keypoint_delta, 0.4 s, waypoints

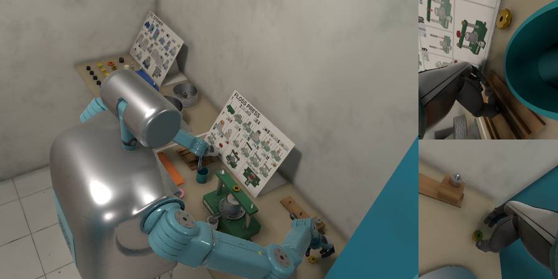R 519 1211 717, 0 100 0, 99 0 10, 44, tips 15 17 124, 24 76 125, 7 77 125. L 100 1255 1229, -29 85 45, -90 -8 -44, 20, tips 17 -22 106, 17 -72 108, 7 -44 74. Base. Camera 1264, 7 68 73, 100 -10 0

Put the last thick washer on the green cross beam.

R500500500t500500500i500500500m500500500 L500500500507500504493499497t500495500i501507500m500500499
